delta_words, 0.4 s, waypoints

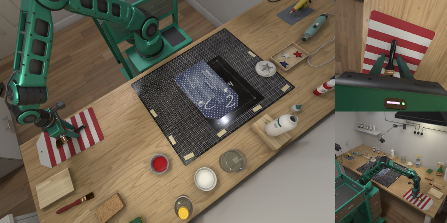R -552 759 212, 0 100 0, 61 0 -79, 45. Camera 775, -9 92 37, 100 9 0

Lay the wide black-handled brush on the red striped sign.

R up 18 open 5
